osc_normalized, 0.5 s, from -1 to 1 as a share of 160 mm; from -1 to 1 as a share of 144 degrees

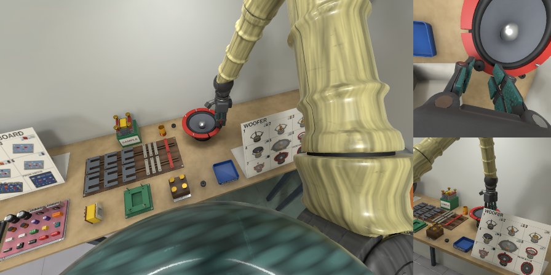R 715 -306 164, 1 0 -100, 97 -25 1, 40. Base. Head -19 52. Camera 121 -24 845, 58 -20 -79, -33 -94 0

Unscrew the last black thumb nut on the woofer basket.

[-0.035, 0.016, 0.001, 0.001, 0.001, -0.023, 0.28, 0.000, 0.000, 0.000, 0.000, 0.000]
